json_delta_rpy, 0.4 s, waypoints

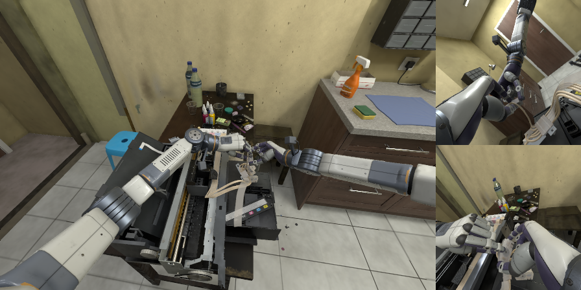R 633 -132 930, 7 82 -57, 100 -9 -1, 35, tips 15 12 124, 15 80 126, 6 45 63, -11 43 56, -22 42 51. L 626 -111 940, 16 -62 -77, 6 78 -62, 0, tips 15 -38 124, 16 -58 126, 6 -44 67, -9 -40 59, -21 -39 54. Base. Camera 133 1 1450, 74 1 -68, 1 -100 0

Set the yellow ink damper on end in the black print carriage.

{"right": {"position": {"x": -0.1, "y": 0.0, "z": 0.1}, "rotation": {"roll": 0.0, "pitch": 0.1, "yaw": 0.0}, "grip": 0.51, "thumb": {"thumb_x": -0.2, "thumb_y": -11.8, "thumb_z": 0.1}, "index": {"index_x": 0.1, "index_y": 12.7, "index_z": 0.0}, "middle": {"middle_x": 0.0, "middle_y": -1.0, "middle_z": 5.0}, "ring": {"ring_x": 0.0, "ring_y": -2.0, "ring_z": 3.0}, "little": {"little_x": 0.0, "little_y": -2.0, "little_z": 4.0}}, "left": {"position": {"x": -0.2, "y": 0.2, "z": 0.0}, "thumb": {"thumb_x": 2.0, "thumb_y": -9.8, "thumb_z": -2.9}, "index": {"index_x": 2.0, "index_y": 9.4, "index_z": -3.2}, "middle": {"middle_x": 0.1, "middle_y": -1.1, "middle_z": -3.7}, "ring": {"ring_x": -1.0, "ring_y": -1.8, "ring_z": -2.6}, "little": {"little_x": -0.3, "little_y": -1.8, "little_z": -2.2}}, "base": {"forward": 0.0, "left": -0.2, "turn_left": 0.0}}
